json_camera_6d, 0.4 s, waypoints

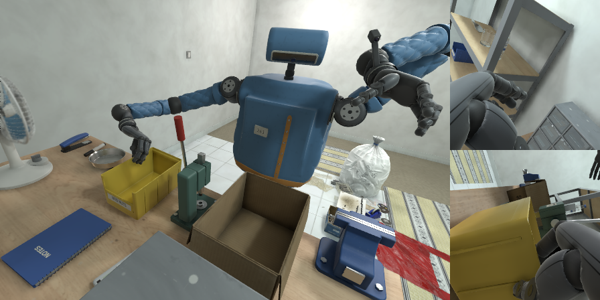R -334 40 808, -6 98 -19, 95 0 -31, 0, tips 16 37 123, 24 51 124, 6 52 124, -13 53 122. L 326 -83 416, -69 63 -35, -67 -38 63, 96, tips 17 13 122, 29 -106 124, 6 -107 125, -18 -107 121. Camera 1426, 7 -89 -46
{"right": {"position": [-0.334, 0.040, 0.808], "rotation": [0.310, 0.195, 0.931, 0.949, -0.005, -0.315], "gripper": 0.000, "thumb": [0.016, 0.037, 0.123], "index": [0.024, 0.051, 0.124], "middle": [0.006, 0.052, 0.124], "ring": [-0.013, 0.053, 0.122]}, "left": {"position": [0.326, -0.083, 0.416], "rotation": [-0.264, -0.675, -0.690, -0.673, -0.384, 0.633], "gripper": 0.096, "thumb": [0.017, 0.013, 0.122], "index": [0.029, -0.106, 0.124], "middle": [0.006, -0.107, 0.125], "ring": [-0.018, -0.107, 0.121]}}

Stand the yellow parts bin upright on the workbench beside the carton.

{"right": {"position": [-0.334, 0.052, 0.815], "rotation": [0.316, 0.196, 0.928, 0.948, -0.015, -0.319], "gripper": 0.000, "thumb": [0.020, 0.062, 0.112], "index": [0.023, 0.037, 0.118], "middle": [0.006, 0.046, 0.120], "ring": [-0.013, 0.046, 0.119]}, "left": {"position": [0.326, -0.083, 0.416], "rotation": [-0.263, -0.675, -0.689, -0.673, -0.384, 0.633], "gripper": 0.096, "thumb": [0.017, 0.013, 0.122], "index": [0.029, -0.106, 0.124], "middle": [0.006, -0.107, 0.125], "ring": [-0.018, -0.107, 0.121]}}
